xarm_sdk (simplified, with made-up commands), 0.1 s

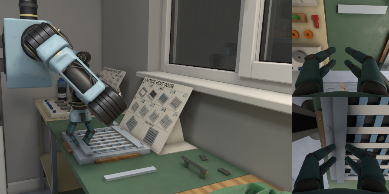R 218 -73 42, 0 -2 -100, 100 1 0, 21, tips 19 -18 130, 19 19 131, -19 19 131, -19 -18 131. L 353 374 136, 0 0 -100, 0 -100 0, 21, tips 19 19 131, 19 -19 131, -19 -19 131, -19 19 131. Base. Camera -47 -1134 421, 46 87 -18, 89 -46 3
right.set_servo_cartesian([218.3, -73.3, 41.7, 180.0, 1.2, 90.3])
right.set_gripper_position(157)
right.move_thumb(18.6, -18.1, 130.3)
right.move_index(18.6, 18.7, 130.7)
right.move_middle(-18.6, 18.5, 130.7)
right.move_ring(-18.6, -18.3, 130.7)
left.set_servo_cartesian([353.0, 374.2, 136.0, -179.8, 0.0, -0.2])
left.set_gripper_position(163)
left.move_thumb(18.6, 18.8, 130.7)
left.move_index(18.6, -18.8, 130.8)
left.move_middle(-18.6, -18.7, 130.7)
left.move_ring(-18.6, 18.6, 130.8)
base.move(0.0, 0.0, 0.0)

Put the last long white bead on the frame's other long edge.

right.set_servo_cartesian([216.6, -75.0, 39.4, 180.1, 0.7, 90.3])
right.set_gripper_position(43)
right.move_thumb(18.6, -8.8, 127.0)
right.move_index(18.6, 2.9, 124.3)
right.move_middle(-18.6, 2.5, 124.3)
right.move_ring(-18.6, -2.4, 124.5)
left.set_servo_cartesian([352.9, 374.3, 136.0, -179.8, 0.0, -0.2])
left.set_gripper_position(165)
left.move_thumb(18.6, 18.9, 130.7)
left.move_index(18.6, -18.7, 130.9)
left.move_middle(-18.6, -18.8, 130.7)
left.move_ring(-18.6, 18.0, 130.8)
base.move(0.0, 0.1, 0.0)
